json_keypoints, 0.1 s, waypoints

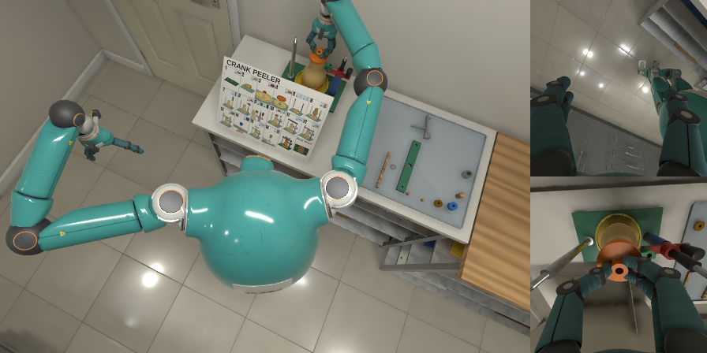R 603 -282 227, -2 0 -100, -50 -87 1, 12, tips 0 -16 146, 12 13 145, -12 13 147. L 232 430 277, 0 0 -100, 0 -100 0, 126, tips 0 75 145, 12 -74 147, -12 -74 147. Base. Camera -157 -10 1131, 30 -3 -95, -9 -100 0
{"right": {"points": [605.6, -282.5, 347.2, 610.9, -268.3, 227.1, 594.9, -296.2, 227.4], "thumb": [0.0, -16.0, 145.6], "index": [11.5, 13.3, 145.1], "middle": [-11.5, 13.3, 146.9]}, "left": {"points": [231.7, 430.2, 396.8, 231.5, 357.1, 276.9, 231.5, 503.2, 276.8], "thumb": [0.0, 75.1, 145.4], "index": [11.5, -74.0, 146.6], "middle": [-11.5, -74.0, 146.6]}, "base": [0.0, 0.0, 0.000]}

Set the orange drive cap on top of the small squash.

{"right": {"points": [605.4, -283.0, 345.7, 607.8, -273.9, 225.6, 597.8, -291.3, 225.8], "thumb": [0.0, 0.6, 138.4], "index": [11.5, 4.3, 142.6], "middle": [-11.5, 0.2, 140.9]}, "left": {"points": [231.9, 430.1, 396.8, 231.9, 357.0, 276.8, 231.9, 503.1, 276.8]}, "base": [0.1, 0.0, 0.000]}
